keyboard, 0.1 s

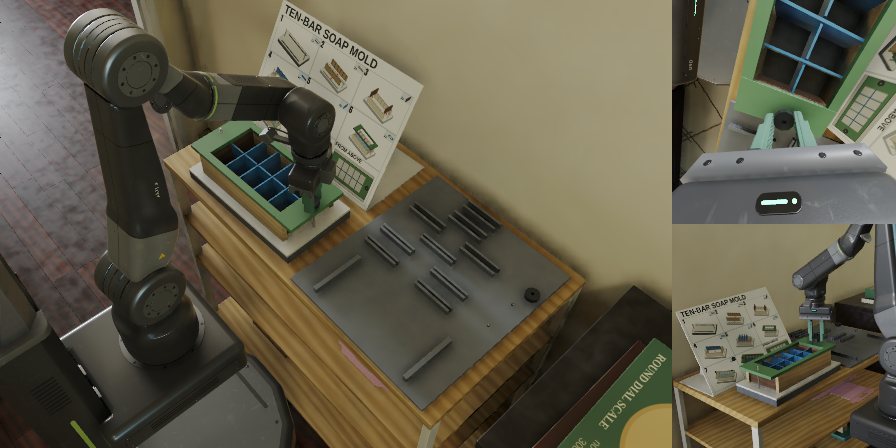R -51 991 857, 0 100 0, 34 0 94, 28. Base. Camera 1824, 0 78 63, 100 0 0

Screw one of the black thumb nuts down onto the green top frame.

> e12 x28
